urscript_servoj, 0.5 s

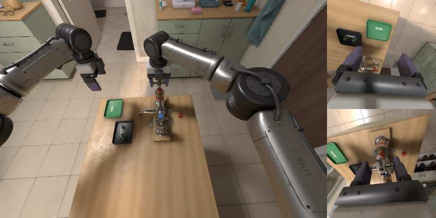R joints 97 4 -99 52 101 -88 48, 657 -12 175, 0 0 -100, -1 -100 0, 57. L joints 95 32 -87 67 92 -97 -55, 656 248 208, 0 0 -100, 100 1 0, 90. Torso joints 305. Base. Camera 231 -4 592, 55 -4 -83, -6 -100 0
servoj([1.6981, 0.0697, -1.7330, 0.9076, 1.7643, -1.5279, 0.8331]) # right
rq_move(101) # right
servoj([1.6529, 0.5607, -1.5166, 1.1626, 1.5988, -1.6862, -0.9594]) # left
rq_move(12) # left
set_torso([0.305])
set_base([0.000, 0.000, 0.0000])

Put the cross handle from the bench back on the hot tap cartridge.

servoj([1.6796, 0.0711, -1.7358, 0.9096, 1.7521, -1.5131, 0.8340]) # right
rq_move(128) # right
set_base([0.000, 0.000, -0.0003])
